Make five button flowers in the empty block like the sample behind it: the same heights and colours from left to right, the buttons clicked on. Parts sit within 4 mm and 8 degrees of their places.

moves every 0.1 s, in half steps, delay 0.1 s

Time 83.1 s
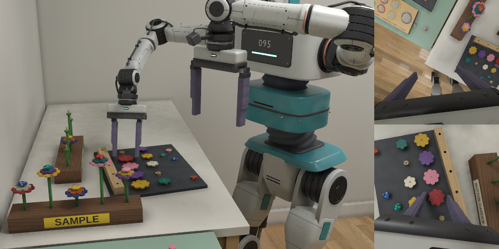C518 R449643611498594467400500506066e471547697 L519581523500600500425500566128e590522498

hold
hold
R500498500500500500477
hold
hold
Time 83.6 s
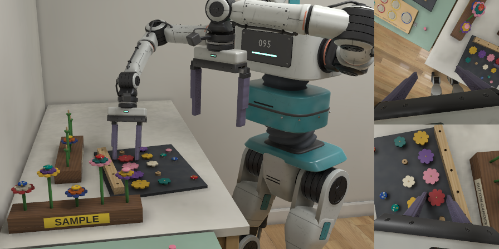C518 R448645611498594467400500506066e471547697 L519581522500600500425500566128e590522498

hold
hold
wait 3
R500486500
R499468497
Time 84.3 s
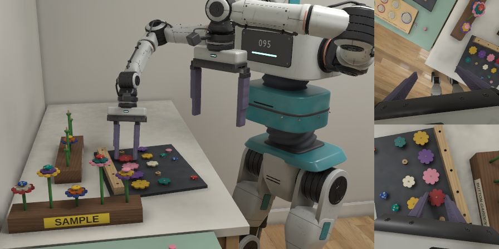C518 R448644611498594467400500506052e471547697 L519581522500600500425500566128e590522498

R487448485500502500500
R471436472500504500500
R458432457501506498500
R451434447501506498500
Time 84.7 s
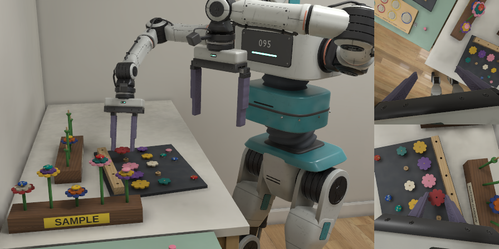C518 R445634608497594467400500508052e471545697 L519581523500600500425500566128e590522498

R446436445502508501500e478470442
R443436446501508503500
R441438447499508502500
R438440448499506502500
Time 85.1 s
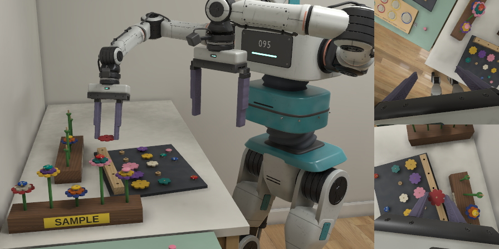C518 R436622598496595468401500513052e466539685 L519581522500600500425500566128e590522498

R433444450500506500500
R427450452500506500500
R425462457499506502500e492490422
R428474465e496494426
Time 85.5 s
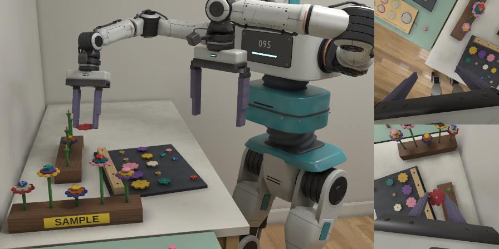C518 R419607585495595468402501518052e463537670 L519581522500600500425500566128e590522498

R448494479
R469514490499502502500
R484514497
hold
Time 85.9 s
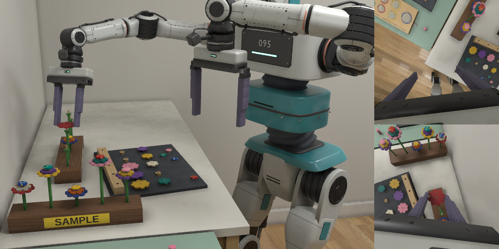C518 R408606580494595468402500519052e463537657 L519581522500600500425500566128e590522498

hold
hold
hold
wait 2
R499514502
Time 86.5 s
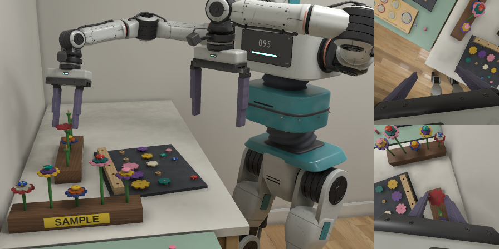C518 R408606580493594468402500520052e463538657 L519581522500600500425500566128e590522498

R497528501
R498546499
R500556500
R500550500
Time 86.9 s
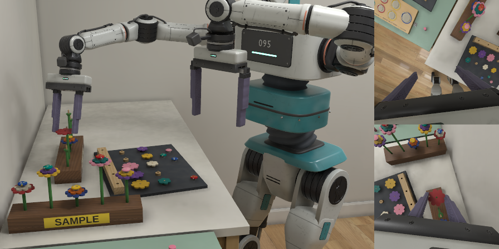C518 R407612580494595468402500520052e462541656 L519581522500600500425500566128e590522498

R500536500
R500524500
R500518500
R500518500
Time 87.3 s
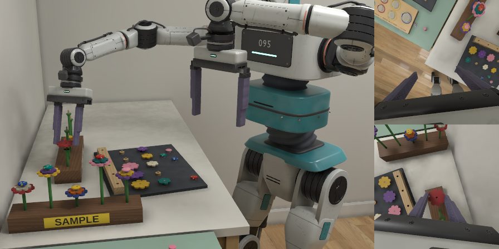C518 R407621580493594468402500520052e462545656 L519581522500600500425500566128e590522498

R500518500
R500512500
hold
hold
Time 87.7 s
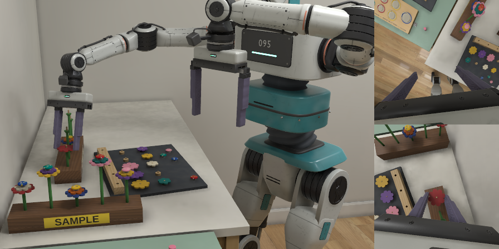C518 R407624580493594468402500520052e462547656 L519581522500600500425500566128e590522498

R500500500500500500511
hold
hold
hold
hold
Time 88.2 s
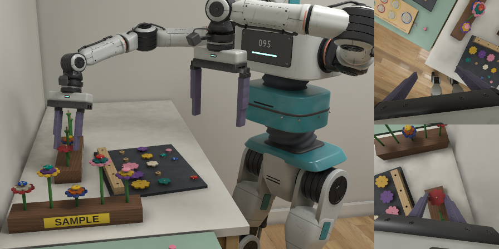C518 R407624580493594468402500520061e462547656 L519581522500600500425500566128e590522498

hold
R500498500
R500486500
R502468501e499478502
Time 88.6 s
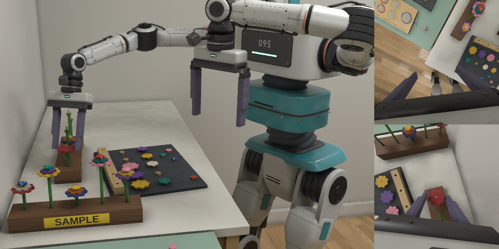C518 R407624580493594468402500520063e462547656 L519581522500600500425500566128e590522498

R515448505503504499500e502462516
R533440509503506499500e502458534
R559462516503510499500e504464554
R581494525503514497497e506472564
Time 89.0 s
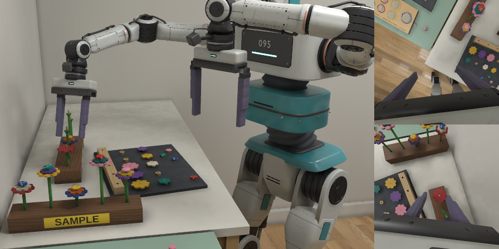C518 R412613581492595469403500523063e462540660 L519581522500600500425500566128e590522498

R593514527504516495500
R595522528507516494500
R596524526506516496500
R595526528506518496497e508490532
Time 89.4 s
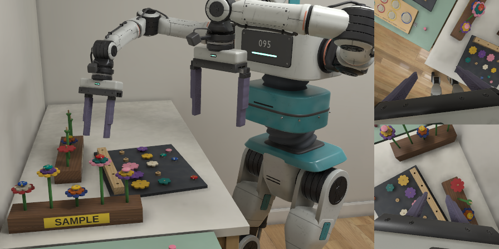C518 R430615586491596473406500533060e464535672 L519581523500600500425500566128e590522498

R594528529507520494500e506488520
R592528529507520494500
R592530529507522494500
R590534530507524494496
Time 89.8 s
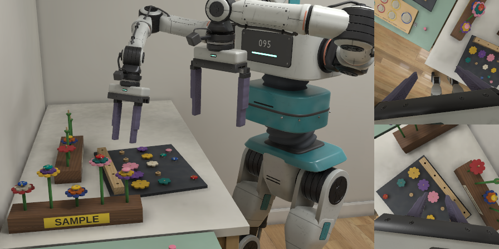C518 R453622593489597480413500548057e465533678 L519581522500600500425500566128e590522498

R583536531509526495500
R573536528509524495500e496502485
R551532519504518495500e497504483
R528528511503510497500
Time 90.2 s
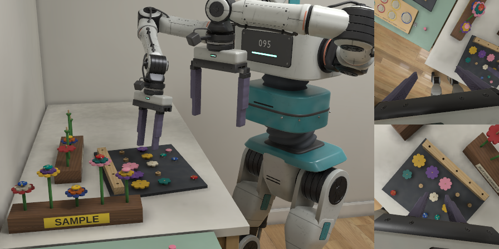C518 R470630599489599487423500563053e465534677 L519581522500600500425500566128e590522498

R511518505502504496500
hold
hold
hold
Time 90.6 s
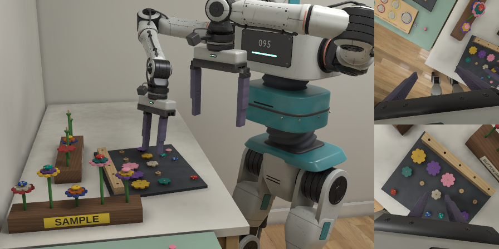C518 R472633600490599488425500566053e464535676 L519581522500600500425500566128e590522498

hold
R501514498
R501528498e496522494
R500540500e495536496
R499542502
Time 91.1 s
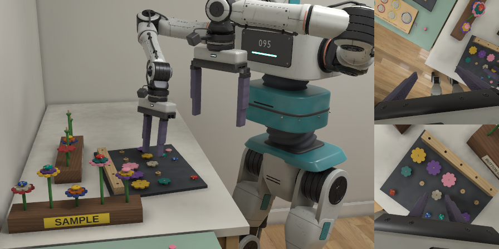C518 R472635600490599488425500566053e464538675 L519581522500600500425500566128e590522498

R502536501
R502526501
R500514500
hold
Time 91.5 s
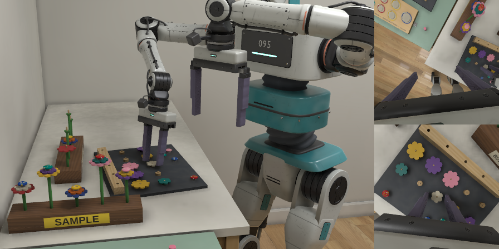C518 R472643600490599488424500566053e463543674 L519581522500600500425500566128e590522498

hold
R500500500500500500473
hold
hold
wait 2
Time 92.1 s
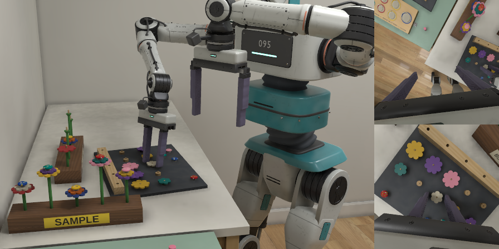C518 R472644600490599488424500566041e463543673 L519581522500600500425500566128e590522498

hold
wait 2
R500482500
R496464498
R478446490500502500500
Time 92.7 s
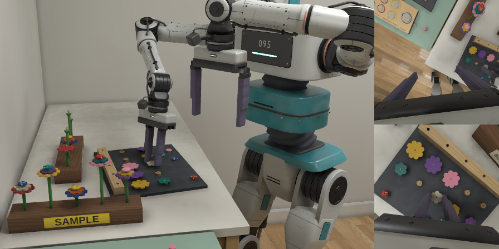C518 R472643600490599488424500566036e463543674 L519581522500600500425500566128e590522498

R457434483502504501500
R440430477502506501500
R431432473500508500500e502470490
R423434472500508500500e501474487
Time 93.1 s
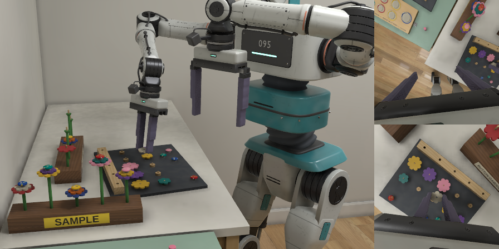C518 R464629597489599489426500568036e464537675 L519581522500600500425500566128e590522498

R419436470500506500500e500478476
R418440472499506502500e500480471
R417444471499506502500
R413450474499506502500
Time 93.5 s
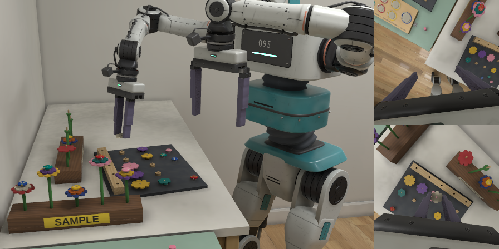C518 R446615591489599489430500571036e464532671 L519581522500600500425500566128e590522498

R409454472499506502500
R407458473
R404464474501504503500
R405474477e503504429
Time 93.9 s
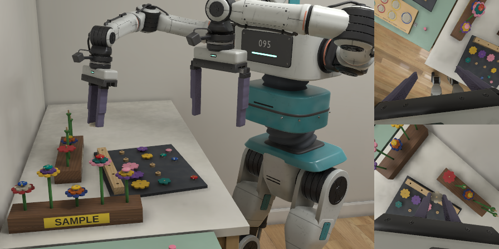C518 R430606585489599489432501574036e464531661 L519581522500600500425500566128e590522498

R412486480499502502500e506506424
R435504488499502502500e505516441
R463518494
R484516497
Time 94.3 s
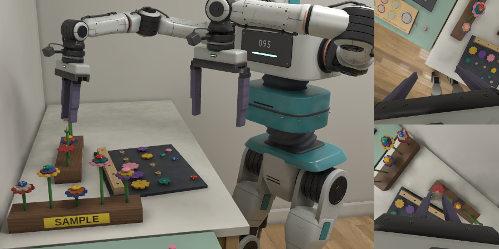C518 R410601580490599489434501575036e465533645 L519581522500600500425500566128e590522498

R494506499
R497500501
hold
hold
hold
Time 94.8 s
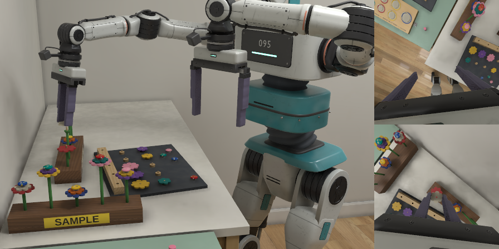C518 R407603580488599489434500575036e465535644 L519581522500600500425500566128e590522498

hold
R500518500
R500538500
R500560500
R501570498
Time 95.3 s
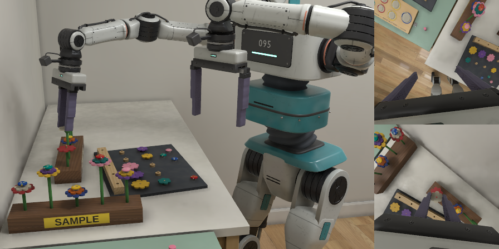C518 R407609580488599490434500575036e465537644 L519581522500600500425500566128e590522498

R501560498
R500540500
R500526500
R500520500
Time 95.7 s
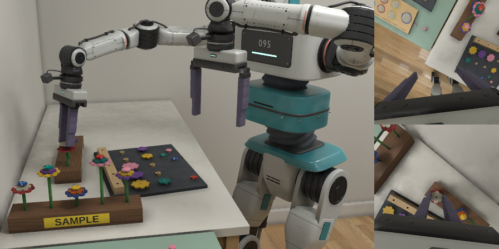C518 R408620580488599490434500575036e464543643 L519581522500600500425500566128e590522498

R500512500
R500504500
hold
hold
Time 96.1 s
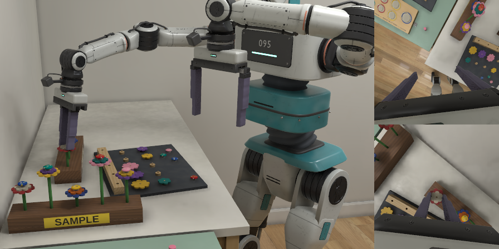C518 R407622580488599489434500575036e464545643 L519581522500600500425500566128e590522498

R500502500500500500511
hold
hold
hold
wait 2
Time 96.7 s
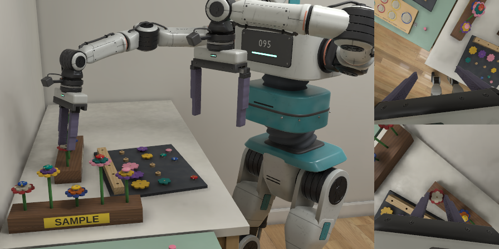C518 R408622580488599489434500575047e464545643 L519581522500600500425500566128e590522498

R500498500
R500486500e501484498
R504470502
R527468508500490500500
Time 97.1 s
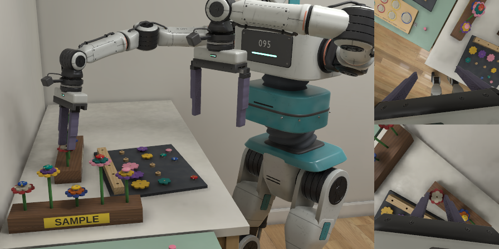C518 R408621580488599490434500575047e464543643 L519581522500600500425500566128e590522498

R553478519500480500500
R574494527500472500500
R586508532500468500500
R591514532501464498500
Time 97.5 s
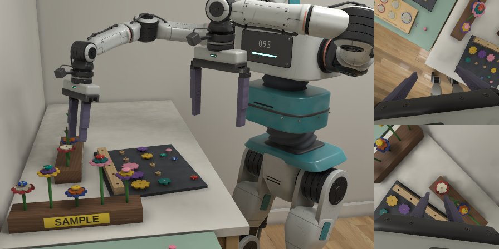C518 R418617584489599488425500566047e463538656 L519581523500600500425500566128e590522498

R593516533501464498497e503494565
R593514531501466498500e506492555
R593516531501466498500e507496552
R593516533501464498500
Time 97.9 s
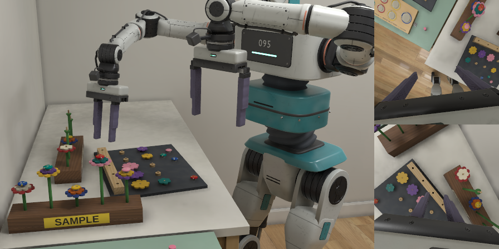C518 R435620590492599486412499547047e463536671 L519581522500600500425500566128e590522498

R591516532501464498500
R588516533501466498500
R586516532501466498500
R583516531501466498500
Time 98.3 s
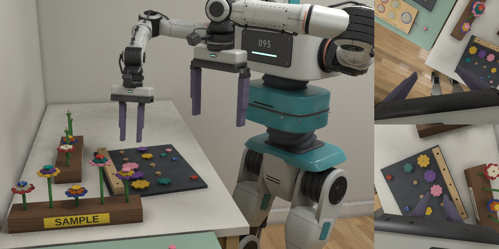C518 R457623598496599485402499519044e465538681 L519581522500600500425500566128e590522498

R581516530501466498500e508502526
R576516530501466498497
R570514529501466498500
R562514528501466498500
